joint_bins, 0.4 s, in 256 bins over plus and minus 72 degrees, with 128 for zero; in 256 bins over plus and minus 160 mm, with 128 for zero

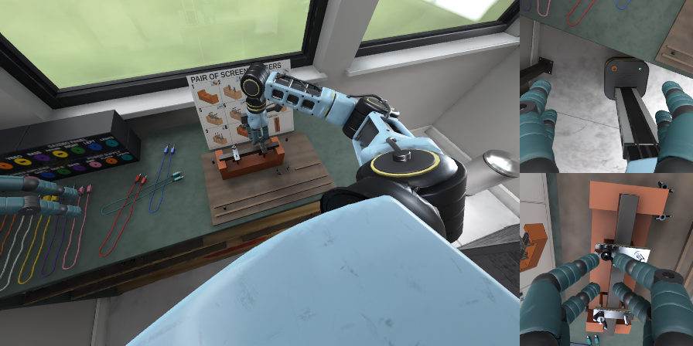R joints 50 56 -51 99 69 -98 -132, 480 -301 142, 0 -1 -100, -97 22 0, 14, tips 19 -15 131, 19 15 131, -19 15 131, -19 -15 131. L joints 134 58 -105 121 -59 98 -28, 360 199 379, 0 0 -100, 0 -100 0, 112, tips 19 66 131, 19 -66 131, -19 -66 131, -19 66 131. Torso joints 744. Base. Head -36 58. Camera 109 -41 629, 42 -31 -85, -59 -81 0

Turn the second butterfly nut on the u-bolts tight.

128 128 128 128 128 128 123 31 128 128 128 128 128 128 128 128 128 128 128 128 128 128 128 128 128 128 128 255 128 128 128 128 128 128 128 128 128 128 128 128 128 128 128 128 128 128
